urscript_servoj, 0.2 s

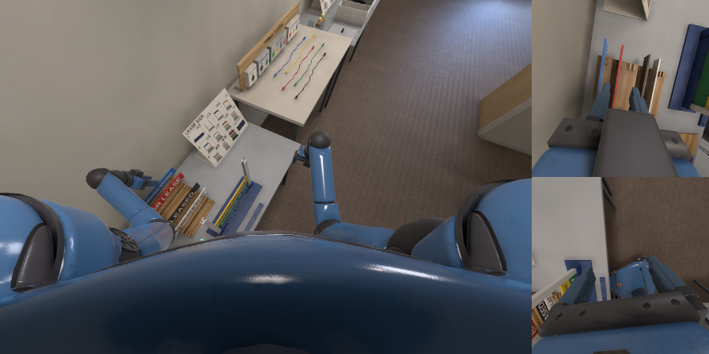R joints -2 7 104 1 -103 -157, 502 -198 314, 14 2 -99, -35 -93 -7, 94. L joints 51 18 78 24 -92 -79, 454 534 272, 36 -20 -91, -49 -87 0, 36. Torso joints 845. Base. Camera 92 -2 1049, 43 -1 -90, -3 -100 0
servoj([-0.0351, 0.1236, 1.8197, 0.0126, -1.8012, -2.7390]) # right
rq_move(0) # right
servoj([0.8915, 0.3162, 1.3689, 0.4211, -1.6069, -1.3764]) # left
rq_move(156) # left
set_torso([0.845])
set_base([0.000, 0.000, 0.0000])

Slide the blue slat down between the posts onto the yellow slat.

servoj([0.9386, 0.4250, 1.2116, 0.4276, -1.5738, -1.4346]) # left
set_base([0.000, 0.000, 0.0002])
